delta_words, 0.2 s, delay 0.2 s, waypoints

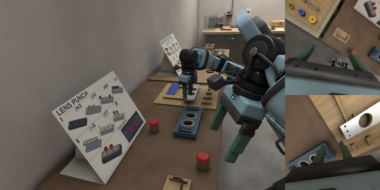R 208 480 1062, 0 100 2, 64 -1 77, 45. L 164 311 422, -34 94 2, 3 -1 100, 110. Base. Camera 556, -3 40 92, 100 7 0

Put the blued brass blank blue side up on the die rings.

R left 21 away 97 tipaway 2 cw 29 tipleft 1 open 37 L right 1 tipaway 0
